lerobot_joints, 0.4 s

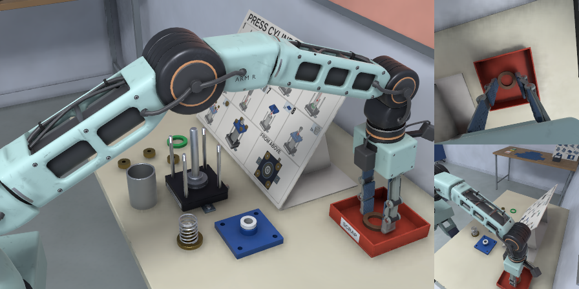R joints -10 57 0 53 0 65 -3, 709 123 830, 10 2 -99, 23 -97 0, 48. Torso joints 246. Base. Camera 256 -566 1474, 17 83 -54, 98 -21 -1
{"j1.pos": -10.2, "j2.pos": 56.5, "j3.pos": -0.1, "j4.pos": 52.6, "j5.pos": 0.5, "j6.pos": 64.9, "j7.pos": -3.4, "grip.pos": 34, "t1.pos": 245.6, "forward.pos": 0.0, "left.pos": 0.0, "turn_left.pos": 0.0}

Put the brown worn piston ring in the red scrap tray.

{"j1.pos": -10.1, "j2.pos": 57.0, "j3.pos": 0.0, "j4.pos": 52.2, "j5.pos": 0.6, "j6.pos": 65.2, "j7.pos": -3.4, "grip.pos": 45, "t1.pos": 245.4, "forward.pos": 0.0, "left.pos": 0.2, "turn_left.pos": 0.0}
